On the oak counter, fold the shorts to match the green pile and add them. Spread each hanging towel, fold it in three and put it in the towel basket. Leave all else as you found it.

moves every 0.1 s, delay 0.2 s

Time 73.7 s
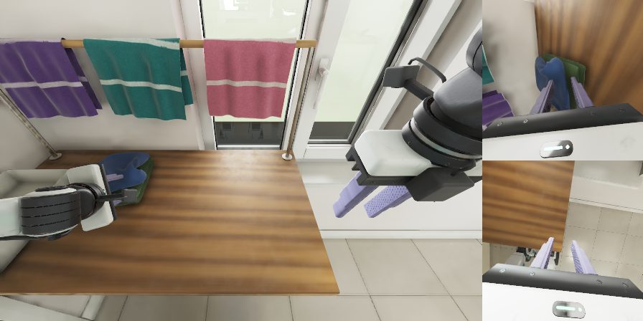C542 R551573295500598517600500500046e623515265 L413604337474565572522576439044e369536253 E500542

hold
L499503501
L500503500
L501503498
L503503495
L505503493
L507503491
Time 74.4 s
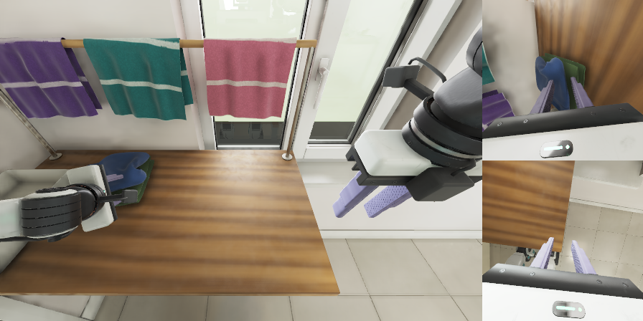C542 R551573295500598517600500500046e623515264 L413604336474564572522577440043e369536253 E500542

L507503491
L506503492
L505503494
L504503495
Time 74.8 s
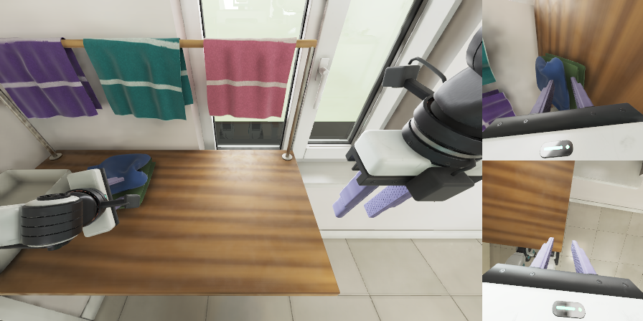C542 R551573295500598517600500500046e623515265 L415604333473563573522577440043e369536254 E500542

L502501497
L502500498
L501499498
L501498499
